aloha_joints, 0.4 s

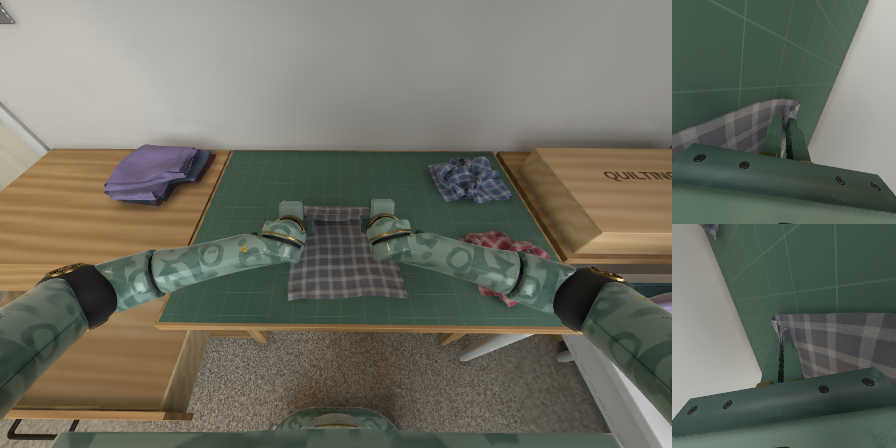R joints 56 27 -77 100 24 -86 14, 584 -99 828, 81 0 -59, -59 0 -81, 3. L joints 57 28 -80 101 24 -86 16, 579 96 826, 80 -1 -59, 59 0 80, 8. Torso joints 294. Base. Head 0 52. Camera 159 0 1323, 62 0 -78, 0 -100 0
[0.997, 0.485, -1.388, 1.765, 0.425, -1.495, 0.271, 0.07, 0.978, 0.477, -1.350, 1.753, 0.418, -1.504, 0.245, 0.03, 0.294, 0.000, 0.000, 0.000, 0.002, 0.901]

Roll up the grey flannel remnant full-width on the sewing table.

[0.985, 0.490, -1.391, 1.777, 0.403, -1.500, 0.284, 0.05, 0.965, 0.481, -1.352, 1.764, 0.399, -1.508, 0.257, 0.05, 0.294, 0.000, 0.000, 0.000, 0.002, 0.902]
